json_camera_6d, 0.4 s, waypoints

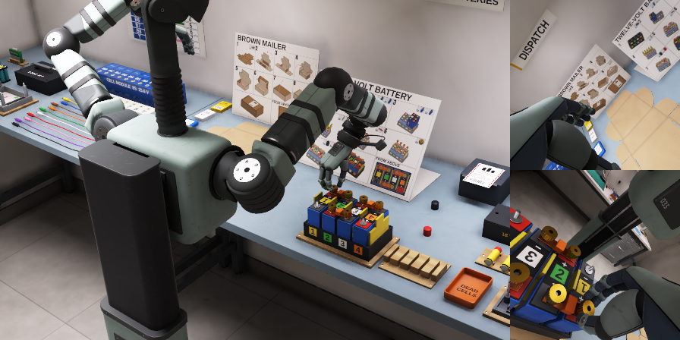R 213 42 1833, 6 87 50, -86 29 -41, 17, tips 12 25 104, 20 54 105, 5 56 105, -8 34 55. L -217 -325 1967, 6 87 50, -63 42 -66, 81, tips 13 10 103, 18 -89 104, 3 -89 105, -11 -90 102. Base. Camera 1087, -6 -87 -50
{"right": {"position": [0.213, 0.042, 1.833], "rotation": [0.499, 0.406, -0.765, -0.865, 0.291, -0.409], "gripper": 0.017, "thumb": [0.012, 0.025, 0.104], "index": [0.020, 0.054, 0.105], "middle": [0.005, 0.056, 0.105], "ring": [-0.008, 0.034, 0.055]}, "left": {"position": [-0.217, -0.325, 1.967], "rotation": [0.775, 0.277, -0.568, -0.630, 0.416, -0.656], "gripper": 0.081, "thumb": [0.013, 0.010, 0.103], "index": [0.018, -0.089, 0.104], "middle": [0.003, -0.089, 0.105], "ring": [-0.011, -0.090, 0.102]}, "base": [0.000, 0.000, 0.000]}

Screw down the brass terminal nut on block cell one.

{"right": {"position": [0.212, 0.042, 1.832], "rotation": [-0.384, 0.482, -0.787, -0.921, -0.148, 0.359], "gripper": 0.000, "thumb": [0.014, 0.045, 0.097], "index": [0.018, 0.042, 0.102], "middle": [0.005, 0.042, 0.101], "ring": [-0.008, 0.034, 0.051]}, "left": {"position": [-0.217, -0.325, 1.967], "rotation": [0.775, 0.276, -0.568, -0.629, 0.416, -0.657], "gripper": 0.081, "thumb": [0.013, 0.010, 0.103], "index": [0.018, -0.089, 0.104], "middle": [0.003, -0.089, 0.105], "ring": [-0.011, -0.090, 0.102]}, "base": [0.000, 0.000, 0.000]}
